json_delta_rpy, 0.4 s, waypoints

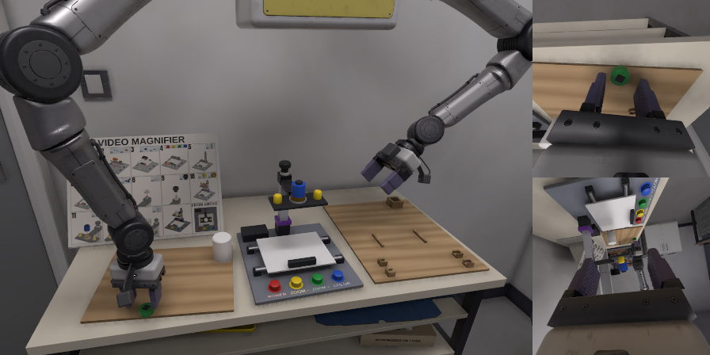R -35 -195 231, -4 71 -70, -100 -4 2, 76. L -117 406 48, 0 0 -100, 28 96 0, 46. Base. Camera -713 288 584, 88 -24 -41, -25 -97 1

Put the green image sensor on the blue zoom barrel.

{"right": {"position": {"x": 0.1, "y": 0.0, "z": 0.0}, "rotation": {"roll": 0.0, "pitch": 0.0, "yaw": -0.1}}, "left": {"position": {"x": -1.7, "y": -1.5, "z": -11.6}, "rotation": {"roll": 0.1, "pitch": 0.0, "yaw": -13.0}}}
